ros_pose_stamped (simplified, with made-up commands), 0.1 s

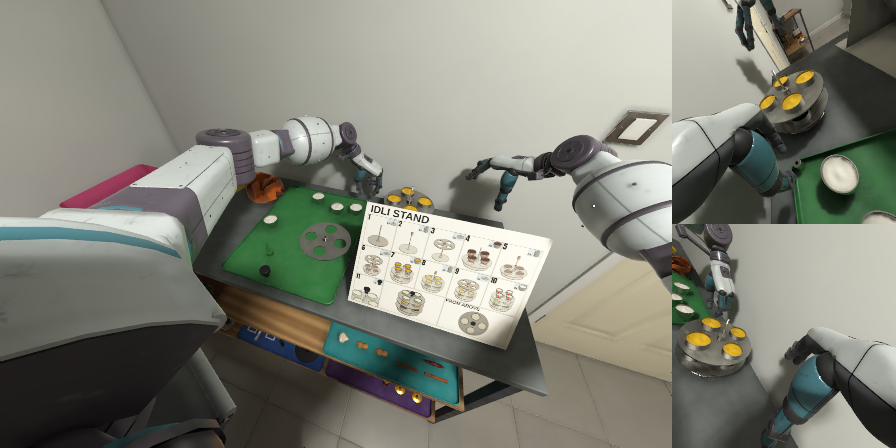R 960 104 194, 11 18 -98, 52 83 21, 119, tips 21 -14 152, 30 130 154, 6 130 154. L 838 485 73, 1 0 -100, -57 82 0, 19, tips 22 -30 153, 23 -85 155, 8 -54 93. Base. Head 42 43. Camera 160 55 630, 54 49 -69, 67 -74 0
right_pose: {position: {x: 0.9599, y: 0.1036, z: 0.1939}, orientation: {x: 0.273, y: 0.956, z: 0.103, w: 0.030}}
right_gripper: {position: 0.1190}
right_thumb: {thumb_x: 0.0214, thumb_y: -0.0137, thumb_z: 0.1519}
right_index: {index_x: 0.0299, index_y: 0.1297, index_z: 0.1536}
right_middle: {middle_x: 0.0058, middle_y: 0.1304, middle_z: 0.1545}
left_pose: {position: {x: 0.8381, y: 0.4846, z: 0.0733}, orientation: {x: -0.301, y: 0.954, z: -0.001, w: 0.003}}
left_gripper: {position: 0.0187}
left_thumb: {thumb_x: 0.0218, thumb_y: -0.0303, thumb_z: 0.1533}
left_index: {index_x: 0.0228, index_y: -0.0847, index_z: 0.1548}
left_middle: {middle_x: 0.0083, middle_y: -0.0541, middle_z: 0.0930}
base: {forward: 0.0000, left: 0.0000, turn_left: 0.000}
head: {pan: 0.735, tilt: 0.758}

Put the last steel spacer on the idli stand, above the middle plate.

right_pose: {position: {x: 0.9595, y: 0.1035, z: 0.1941}, orientation: {x: 0.273, y: 0.956, z: 0.103, w: 0.030}}
right_thumb: {thumb_x: 0.0212, thumb_y: -0.0135, thumb_z: 0.1519}
right_index: {index_x: 0.0300, index_y: 0.1295, index_z: 0.1536}
right_middle: {middle_x: 0.0057, middle_y: 0.1302, middle_z: 0.1545}
left_pose: {position: {x: 0.8377, y: 0.4849, z: 0.0735}, orientation: {x: -0.301, y: 0.954, z: -0.001, w: 0.003}}
left_gripper: {position: 0.0186}
left_thumb: {thumb_x: 0.0216, thumb_y: -0.0306, thumb_z: 0.1533}
left_index: {index_x: 0.0227, index_y: -0.0843, index_z: 0.1547}
left_middle: {middle_x: 0.0082, middle_y: -0.0541, middle_z: 0.0933}
head: {pan: 0.735, tilt: 0.757}
